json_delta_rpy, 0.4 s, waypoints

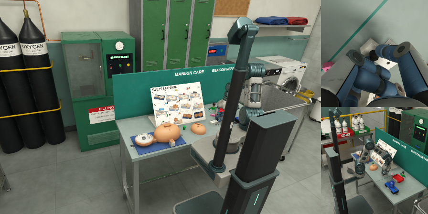R 377 -209 33, 1 24 -97, 2 97 24, 0, tips 0 20 129, 15 0 159, 0 -19 97, -15 0 160. Base. Camera -634 792 836, 79 -39 -47, -42 -91 5

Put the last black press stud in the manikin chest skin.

{"arm": {"position": {"x": -0.4, "y": 0.2, "z": 9.5}, "rotation": {"roll": 0.0, "pitch": 0.1, "yaw": 0.0}, "thumb": {"thumb_x": 0.0, "thumb_y": 8.4, "thumb_z": -8.7}, "index": {"index_x": -16.0, "index_y": 0.0, "index_z": -7.9}, "middle": {"middle_x": 0.0, "middle_y": -4.4, "middle_z": 2.3}, "ring": {"ring_x": 16.2, "ring_y": 0.0, "ring_z": -7.7}}}
